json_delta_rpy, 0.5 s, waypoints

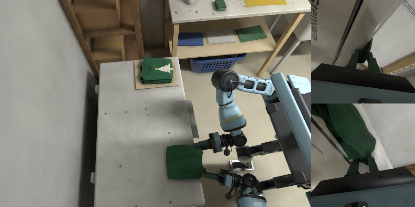R 527 -72 855, 96 5 -27, 27 -33 90, 26. L 521 68 856, 96 -28 -2, 12 34 93, 27. Base. Camera 744 237 1940, -2 -48 -88, -100 9 -3

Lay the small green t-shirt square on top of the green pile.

{"right": {"position": {"x": -0.1, "y": 0.5, "z": 0.6}, "grip": 0.17}, "left": {"position": {"x": -0.2, "y": -1.0, "z": 0.9}, "grip": 0.20}, "base": {"forward": -0.2, "left": 0.0, "turn_left": 0.0}}
